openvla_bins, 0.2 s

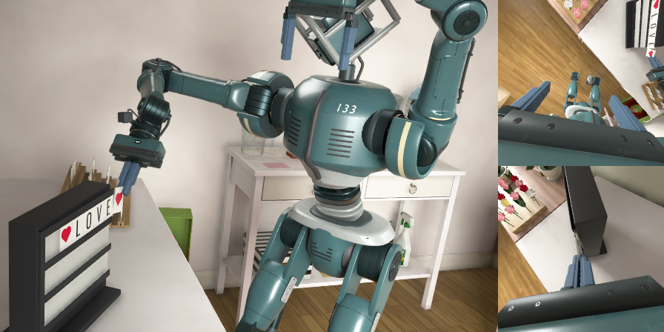R -273 50 1220, -24 87 -42, -96 -17 20, 2. L 118 -194 1011, -11 95 28, -79 -26 56, 110. Base. Camera 637, 11 -95 -28

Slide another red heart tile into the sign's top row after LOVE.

127 128 124 127 128 128 0 128 128 128 128 128 128 255 128 128 128
